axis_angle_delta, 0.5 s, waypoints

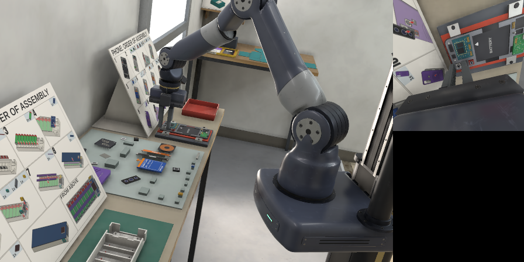R 384 -401 32, 1 0 -100, -94 34 -1, 16. Base. Camera 589 927 584, -21 -90 -39, -98 17 14

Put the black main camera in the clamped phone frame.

position: -0.1 1.4 1.7; rotation: 0.01 0.00 1.00 5.5; gripper: 2.1
base: 0.0 0.0 0.0
